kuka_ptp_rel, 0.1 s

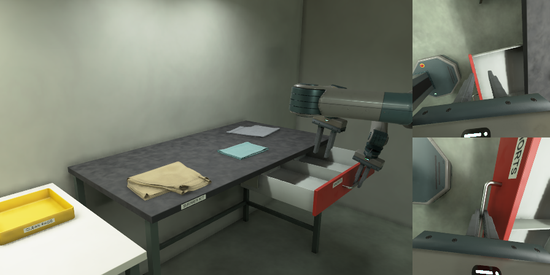R joints 77 30 -116 130 -136 79 21, 443 -117 758, 26 -1 -97, 97 1 26, 12. L joints 98 44 -97 131 83 -84 -6, 503 176 981, 17 -1 -98, 98 -6 17, 41. Torso joints 708. Base. Camera -118 1470 1432, 69 -67 -27, -70 -72 -2

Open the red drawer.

R: PTP_REL {A1 -0.06, A2 0.00, A3 0.00, A4 0.08, A5 -0.07, A6 0.09, A7 0.07}
R: GRIP(0.0)
